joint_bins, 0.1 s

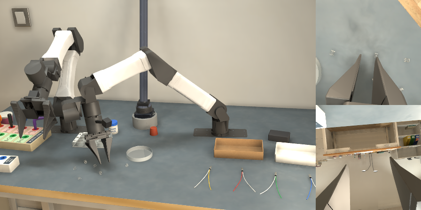R joints 1 -38 148 10 89 -4, 356 -296 121, 86 3 -51, -7 100 -6, 75. L joints 64 49 60 73 115 -86, 363 -63 43, 36 22 -91, 50 -87 -2, 26. Camera 1435 312 669, -91 -16 -37, -15 99 -5

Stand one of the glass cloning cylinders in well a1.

128 128 128 128 128 128 255 129 129 128 128 130 124 88
